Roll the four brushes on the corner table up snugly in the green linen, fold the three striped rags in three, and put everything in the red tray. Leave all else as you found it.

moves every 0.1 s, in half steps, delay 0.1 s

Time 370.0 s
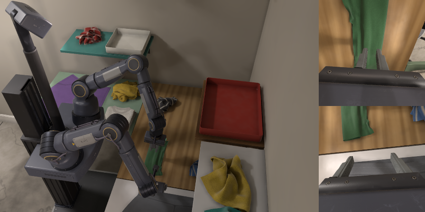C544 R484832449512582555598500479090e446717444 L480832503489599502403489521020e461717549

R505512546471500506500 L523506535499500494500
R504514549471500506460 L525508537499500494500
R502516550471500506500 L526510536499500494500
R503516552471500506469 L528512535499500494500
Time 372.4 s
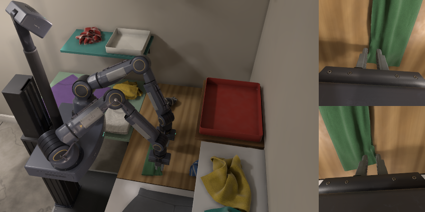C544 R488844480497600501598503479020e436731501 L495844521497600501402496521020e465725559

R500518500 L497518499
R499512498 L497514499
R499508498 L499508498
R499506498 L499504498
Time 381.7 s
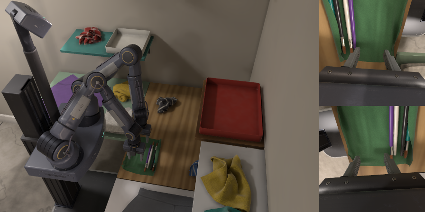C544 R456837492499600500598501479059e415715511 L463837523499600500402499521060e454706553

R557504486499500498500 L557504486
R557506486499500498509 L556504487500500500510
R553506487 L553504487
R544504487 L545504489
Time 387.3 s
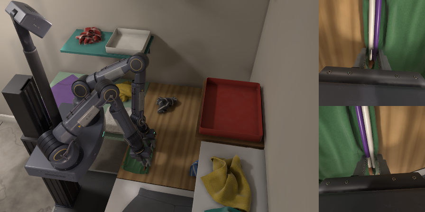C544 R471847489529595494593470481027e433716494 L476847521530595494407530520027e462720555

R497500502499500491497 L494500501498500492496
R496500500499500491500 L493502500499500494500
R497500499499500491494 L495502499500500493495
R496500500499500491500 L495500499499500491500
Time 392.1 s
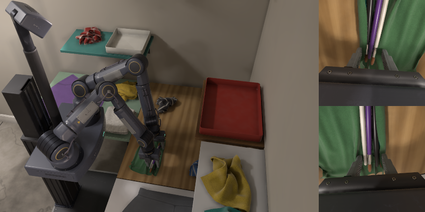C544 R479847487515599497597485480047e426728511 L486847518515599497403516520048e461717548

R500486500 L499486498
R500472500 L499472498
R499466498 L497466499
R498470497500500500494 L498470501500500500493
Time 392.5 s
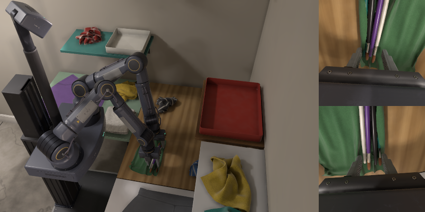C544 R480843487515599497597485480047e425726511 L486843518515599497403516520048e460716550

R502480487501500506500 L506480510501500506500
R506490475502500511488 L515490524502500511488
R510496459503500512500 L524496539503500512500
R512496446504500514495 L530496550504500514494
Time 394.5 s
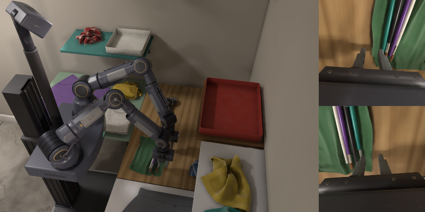C544 R493843485500600500598501480030e435735504 L500843516499600500402499520030e466728559

hold
R497504499500500500497 L497504502500500500497
R495510499501500502494 L496508500501500502494
R495512499 L494512501
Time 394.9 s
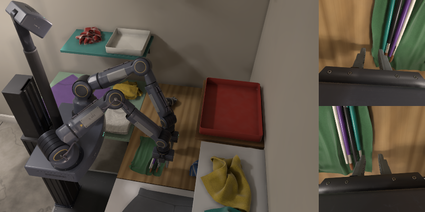C544 R493843485499600500598501480030e435735504 L500843516499600500402499520030e466728559

R495512499499500503491 L495512499501500502491
R496512500500500504500 L493512500502500503500
R496512500 L495512499
R497510499 L497510499
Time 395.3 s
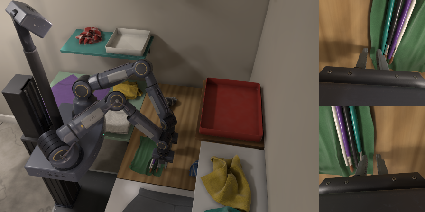C544 R493846485497600501598503480021e436738504 L499846516497600501402497520021e467730558

R497510499 L498508501
R499508498 L497508499
R497508499 L499508498
R497506499 L499506498
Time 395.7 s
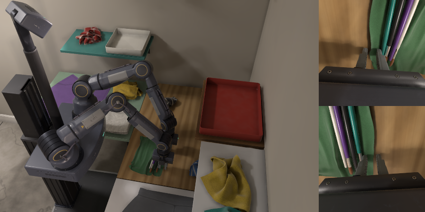C544 R492848485497600501598503480021e437739503 L499849516497600501402497520021e467732557

hold
R499502498 L497502499
hold
hold
R499502498500500500496 L497502499500500500496
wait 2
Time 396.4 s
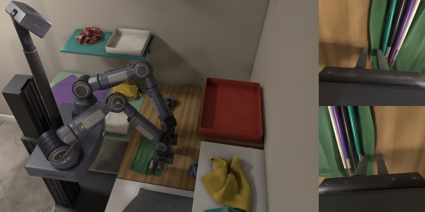C544 R492849485497600501598503480021e437740503 L499849516497600501402497520021e468732557

hold
hold
hold
hold
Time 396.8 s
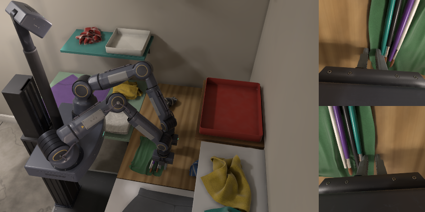C544 R492849485496600501598504480017e437740503 L499849516497600501402497520017e468733557

hold
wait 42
R497502499500500500496 L499502498500500500496
hold
hold
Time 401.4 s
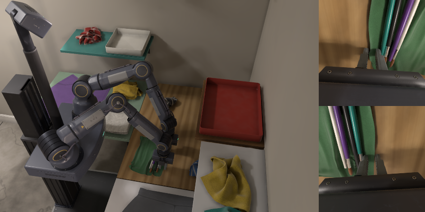C544 R492849485496600501598504480017e437740503 L499849516497600501402497520017e468733557

L497502499500500500497
R499502498500500500497
hold
hold
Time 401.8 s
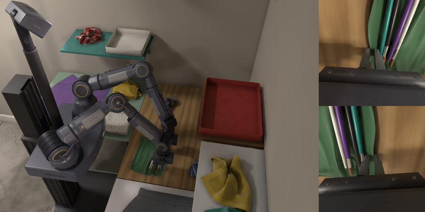C544 R492849485496600501598504480010e437740503 L499849516496600501402496520010e468733557

R499502498499500498497 L500502500500500500497
hold
R499502498500500500504 L497502499500502500504
R499502498500500500497 L497502499499502498497
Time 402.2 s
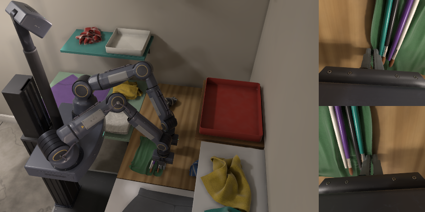C544 R492849485496600501598504480005e437740503 L499849516496600501402496520005e468733557

hold
R497502499500500500497 L497502499502500499500
L497502499502500499497
R497502499500500500505 L497502499500500500500
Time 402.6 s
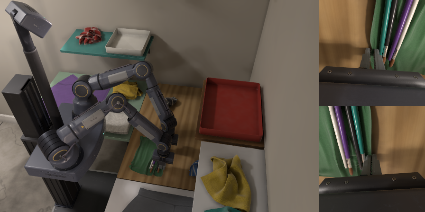C544 R492849485496600501598504480002e437740503 L499849516497600501402497521008e468733557

L498502501500500500505
hold
R497502499500500500497 L497502499500500500497
hold
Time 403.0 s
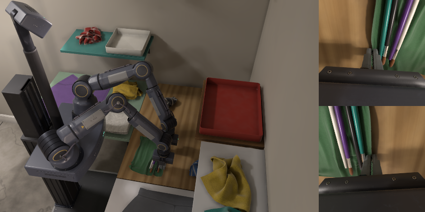C544 R492849485496600501598504480003e437740503 L499849516497600501402497521003e468732557

hold
R497502499502502499506 L497502499500500500506
R499502498502502499506
R499502498500500500500 L497502499500500500506
hold
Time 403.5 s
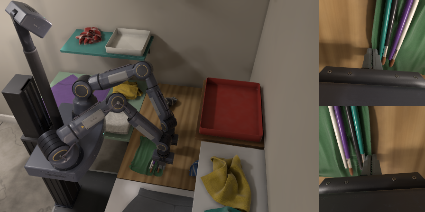C544 R492849485496600501598504479002e437740503 L499849516497600500402497521001e467733557

hold
hold
hold
hold
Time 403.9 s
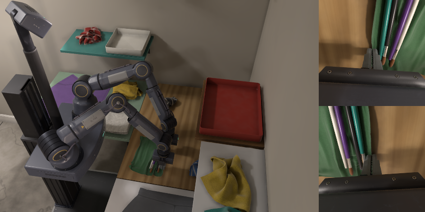C544 R492849485496600501598504479002e437740503 L499849516497600500402497521001e468733557

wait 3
R501498497501500497500 L502498499
R505494497500500496500 L504496500501500497500
R508492498499500494500 L508492498500500496500
R510490497 L510490497499500494500
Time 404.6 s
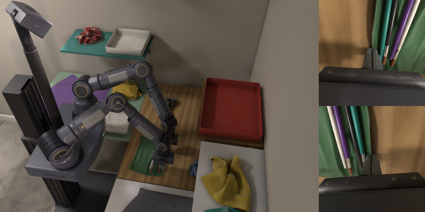C544 R493848485498600501598502479002e437739503 L500849516498600500402498521001e467732557

R513492494 L513492494
R517496494499500498500 L516496495
R519498493 L519496496
R520498495 L519496496
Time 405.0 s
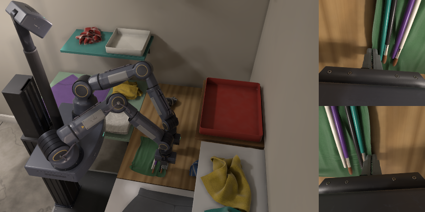C544 R497847484500600500598500479002e438740503 L503847515500600500402500521001e467732557

R519496496 L520498495
R516498495 L516498495
R507498496 L507498496
hold
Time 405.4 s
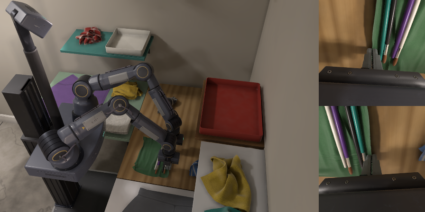C544 R501847483500600500598500479002e439742501 L507847514500600500402500521001e468734556

hold
hold
R499494498501500497500 L500494500501500497500
R497488499500500496500 L497488499500500496500
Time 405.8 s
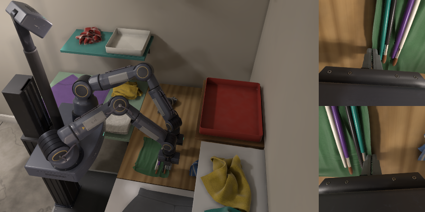C544 R501847483500600500598500479002e440742501 L507847514500600500402500521001e468735556

R496484500500500496500 L497484499500500496500
R496482500499500494500 L496482500499500494500
R495484499499500494500 L496482500499500494500
R491482501498500492500 L491482501499500491500
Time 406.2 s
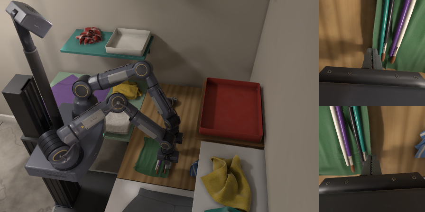C544 R500844483504600499598496479002e438739502 L507844514504600499402504521001e467731557

R489484502498500489500 L489484502499500491500
R485484502498500489500 L487484501498500489500
R482486501498500492500 L485486502498500489500e491478505
R483488503498500492500 L482488501499500491500e490478503
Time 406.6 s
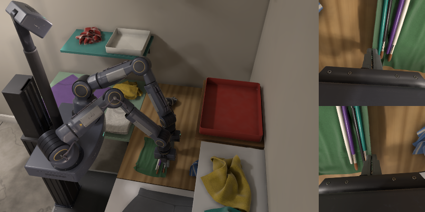C544 R498841484511599498597489479002e434734505 L505841515511599498403511520001e465725557

R481490504499500491500 L480490502498500492500e489476497
R479492504498500489500 L479490504498500492500
R478492502498500489500 L479492504498500489500
R479494504497500490500 L479496504498500489500
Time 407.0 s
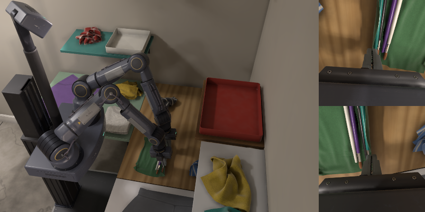C544 R494839485517598497596482480002e430730508 L501839516517598496404517520001e462720556

R480498502497500490500 L480498502498500489500
R480500502498500489500 L480500502498500489500
R480504502499500487500 L480504502499500487500
R480506502497500488500e495482496 L475508506498500489500e484482439
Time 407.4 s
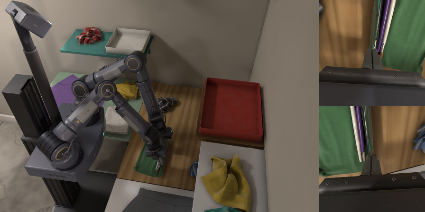C544 R490839485525597495595475480002e426726510 L497839516525597495405526520001e459714550

R482506501497500488500e498484492 L465516507500502496500e509514523
R485506502497500488500 L479510504498500489500e530544608
R484510505497500488500 L495502503496498481500e526546604
R484510500497500488500e522476463 L498500501496498481500
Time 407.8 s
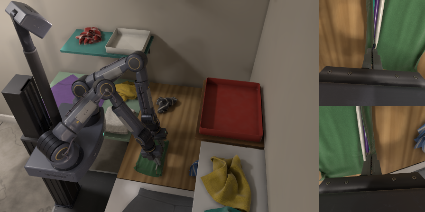C544 R487841486534594493592466481002e425723509 L493841518532594494408533520001e461716553

R478516490495502491500e541472433 L490508499496500486500
R484512496495500489500e554472411 L487510498497500488500
R493506504500498484500e546484421 L489510502499500487500
R496502505499500487500e532496445 L494506501499500487500
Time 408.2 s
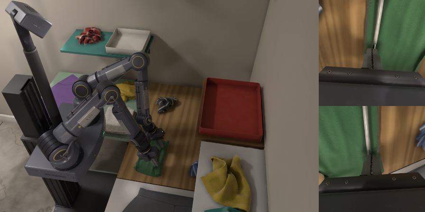C544 R484843486541591490589458481002e432717497 L491843518542590491411543518001e463722562

R498500504500500493500 L496502500498500492500
hold
hold
hold
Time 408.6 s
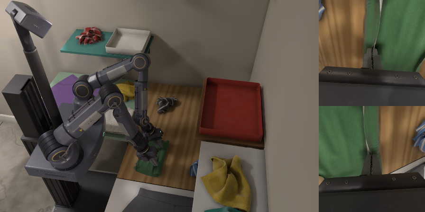C544 R484844487545589490587454482002e436716489 L491844518546588490414547518001e464726565

hold
R496500498500500496500 L497500499501500497500
R495502499 L496502500500500496500
R493502500500500496500 L493504500500500496500
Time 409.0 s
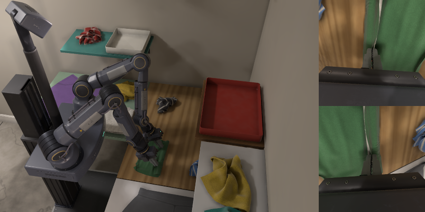C544 R483844487547588490586452482002e437716488 L490844518547588490414548518001e464726565

R494502501500500496510 L493502500500500496510
R494502501499500498505 L493502500499500498505
R493502500500500500508 L492502502500500500508
R493502500501500502500 L492502502501500502500
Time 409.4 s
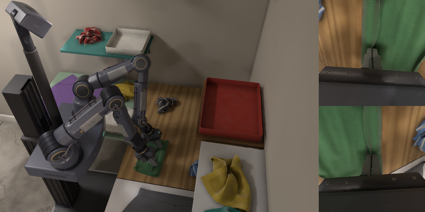C544 R483845487548587490585451482002e438717487 L489845518548587490415549518001e465728567

R493502500502500503509e496502509 L493500500500500504510
R494502501500500504500e494502513 L495500499
Re497502507 L496500500501500502500
hold
